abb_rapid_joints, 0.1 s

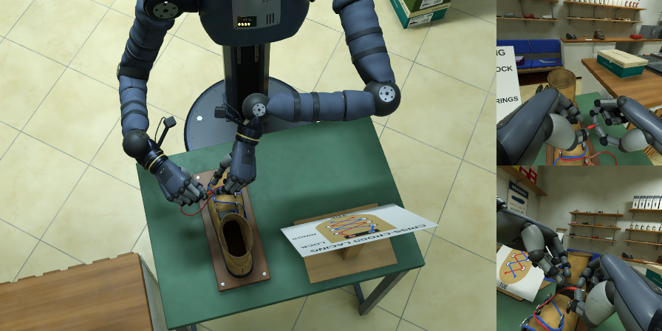R joints 0 23 7 114 77 -47 -16, 526 -188 146, 38 69 -62, 78 12 62, 0, tips 18 37 107, 19 53 109, 6 45 65, -10 42 58, -22 41 52. L joints 71 12 -87 107 18 -71 120, 513 -158 172, 18 -63 -76, -98 -11 -14, 5, tips 15 -33 124, 16 -61 125, 7 -44 74, -10 -40 66, -21 -39 60. Torso joints 702. Base. Camera 1085 -153 1589, -40 5 -92, 14 99 -1
T_ROB_R: MoveAbsJ [-0.1,23.1,6.9,114.4,77.1,-46.7,-16.2], vmax, fine, tool0;
T_ROB_R: g_MoveTo 0.0;
T_ROB_R: Set_thumb [17.6,36.7,106.7];
T_ROB_R: Set_index [19.2,53.1,108.7];
T_ROB_R: Set_middle [6.4,44.6,64.7];
T_ROB_R: Set_ring [-10.2,42.1,57.7];
T_ROB_R: Set_little [-21.6,40.8,52.3];
T_ROB_L: MoveAbsJ [70.6,12.0,-86.5,107.4,17.6,-70.5,119.6], vmax, fine, tool0;
T_ROB_L: g_MoveTo 4.8;
T_ROB_L: Set_thumb [14.9,-32.6,124.5];
T_ROB_L: Set_index [15.6,-61.0,125.4];
T_ROB_L: Set_middle [6.7,-43.8,73.9];
T_ROB_L: Set_ring [-9.7,-40.2,66.3];
T_ROB_L: Set_little [-20.8,-38.8,59.6];
Set_torso [702.2];
Set_base [0.0,0.0,0.0];

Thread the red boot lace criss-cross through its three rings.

T_ROB_R: Set_thumb [18.0,41.0,104.5];
T_ROB_R: Set_index [19.9,48.6,105.9];
T_ROB_R: Set_middle [6.4,44.6,64.8];
T_ROB_R: Set_ring [-10.4,42.2,57.7];
T_ROB_R: Set_little [-21.1,40.8,52.3];
T_ROB_L: MoveAbsJ [69.5,10.6,-86.7,106.6,15.6,-72.5,121.4], vmax, fine, tool0;
T_ROB_L: g_MoveTo 4.2;
T_ROB_L: Set_thumb [15.0,-32.7,124.4];
T_ROB_L: Set_index [15.4,-61.1,125.7];
T_ROB_L: Set_middle [6.6,-43.8,73.6];
T_ROB_L: Set_ring [-9.8,-40.4,65.8];
T_ROB_L: Set_little [-21.4,-38.8,59.5];
